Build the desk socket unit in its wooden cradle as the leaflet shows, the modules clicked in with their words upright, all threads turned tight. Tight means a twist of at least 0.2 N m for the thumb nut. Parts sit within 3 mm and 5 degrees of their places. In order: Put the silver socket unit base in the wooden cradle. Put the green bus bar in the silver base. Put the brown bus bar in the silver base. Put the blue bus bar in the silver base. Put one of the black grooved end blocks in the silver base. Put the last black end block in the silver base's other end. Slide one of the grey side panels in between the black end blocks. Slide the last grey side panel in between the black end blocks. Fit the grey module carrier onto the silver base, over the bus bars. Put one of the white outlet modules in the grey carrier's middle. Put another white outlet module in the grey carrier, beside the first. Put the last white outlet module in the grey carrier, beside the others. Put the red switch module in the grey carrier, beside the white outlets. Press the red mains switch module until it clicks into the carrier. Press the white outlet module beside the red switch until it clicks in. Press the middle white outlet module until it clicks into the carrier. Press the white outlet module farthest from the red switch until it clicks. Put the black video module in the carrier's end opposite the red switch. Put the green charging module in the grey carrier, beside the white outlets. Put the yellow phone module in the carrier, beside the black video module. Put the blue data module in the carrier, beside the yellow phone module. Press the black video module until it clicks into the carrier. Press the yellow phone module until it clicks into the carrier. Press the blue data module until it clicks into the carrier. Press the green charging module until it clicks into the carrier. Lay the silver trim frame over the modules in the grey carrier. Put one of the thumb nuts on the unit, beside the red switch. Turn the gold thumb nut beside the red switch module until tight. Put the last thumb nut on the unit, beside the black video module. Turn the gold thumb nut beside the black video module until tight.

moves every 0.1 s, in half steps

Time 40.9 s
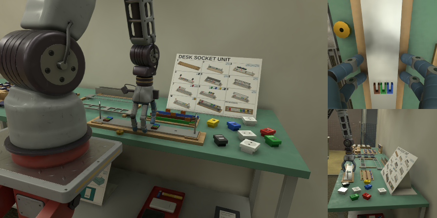C518 R486576430500600500530500595064t518460647i518540647m482540647r482462646e469424405

R500502500i500506500
R498494500t500501500i500505500
R498486500i500502500
R500482500i500496500m500498500r500504500
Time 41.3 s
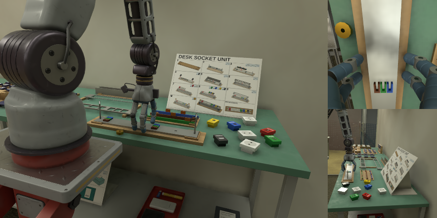C518 R485575430500600500530500595069t518460647i518545647m482544647r482454647e468423404

R502486500i500495500m500496500r500506500
Rr500507500
hold
hold
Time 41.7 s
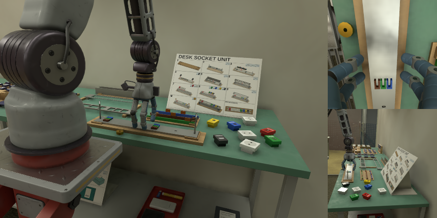C518 R485573430500600500530500595064t518461647i518540647m482541647r482460647e467422402

hold
R504486506t500503500i500497500m500497499r500503499
R515474513t500507500i500494500m500494499r500506499
R534468528t500510500i500490500m500491500r500509500
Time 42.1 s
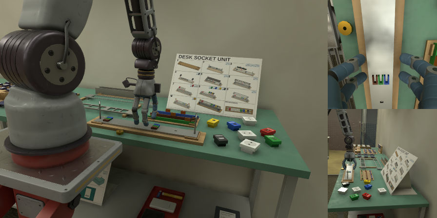C518 R487570432500600500530500595056t518465647i518537647m482537646r482464646e466421400

R555472545t500511500i500489500m500489500r500511500
R572480562t500511500i500488500m500488500r500512500
R582488569t500511500i500488500m500488500r500512500
R578496568t500511500i500488500m500488500r500512500
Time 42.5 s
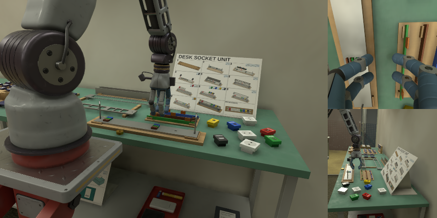C518 R502566444499600500530500595028t518479647i518523647m482524647r482477647e471424402

R567500558t500506500i500494500m500493500r500505500
R549506543t500505500i500494500m500495500r500505500
R534508528t500503499i500495499m500495499r500504499
R517506513t500512495i500483493m500483493r500517493
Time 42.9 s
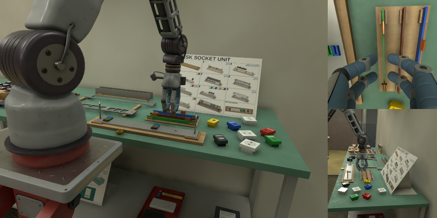C518 R510567452499600500530500595016t518485647i518516647m482517647r482483647e476429407

Rt500501500i500499500m500498500r500502500
Rt500498501i500502501
hold
Rt500497501
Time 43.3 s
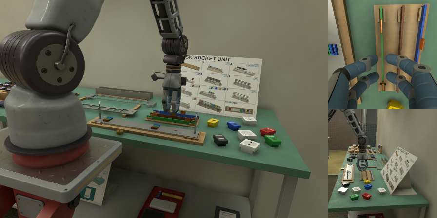C518 R511567453500600500530500595012t518486646i518514646m482514646r482486646e477429408

R500508500
R500518502
R498530500498500500500
R498538500
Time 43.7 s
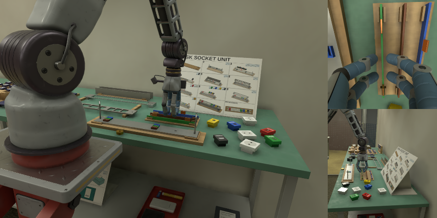C518 R511571453500600499530501595013t518485647i518514646m482515647r482485646e478431410

R500538500
R500532500
R500518500
R500508500
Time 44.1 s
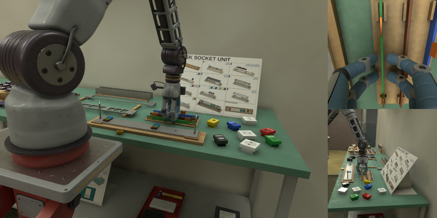C518 R511577453500600499530501595013t518485647i518514646m482515647r482485646e481434413

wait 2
Rt500504500i500497500m500497500r500503500
Rt500505500i500496500m500495500r500505500
Rt500505500i500496500
Rt500505500i500495500m500495500r500505500
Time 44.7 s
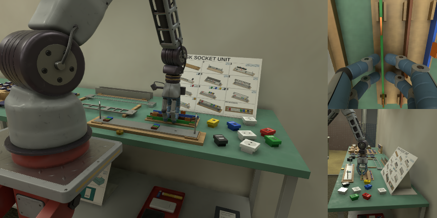C518 R511577453500600499530501595006t518490647i518511646m482511647r482489647e481434413

Rt500505500i500495500m500495500r500505500
Rt500505500i500495500m500495500r500505500
Rt500501500i500499500m500499500r500501500
Rt500507496i500490495m500489495r500510495
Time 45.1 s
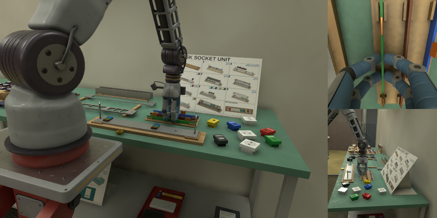C518 R511577453500600499530501595001t518492648i518509647m482509647r482491647e481434413

R500494500t500514492i500480489m500480489r500519489
R498478500t500519489i500474485m500474484r500525485
R486464493t500518490m500475485
R463460482t500517491
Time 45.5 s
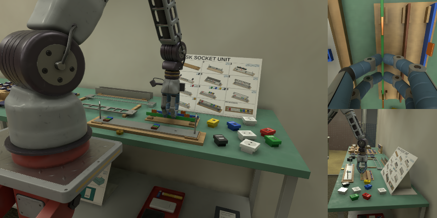C518 R509572452500600499530501595000t518494646i518508646m482507646r482493646e479432411

R436466470m500476486
R411476459r500523487
R397488454
R393496450
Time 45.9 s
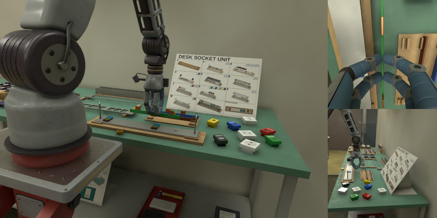C518 R491568443500600499530501595000t518494646i518508646m482507646r482493646e468424405

R401500454
R413502459
R434506470
R453510479
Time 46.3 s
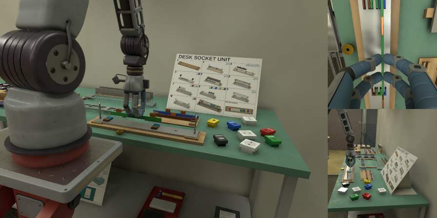C518 R475569436500600499530501595000t518494646i518508646m482507646r482493646e459420401

R473508488
R488504495
hold
R500500500
hold
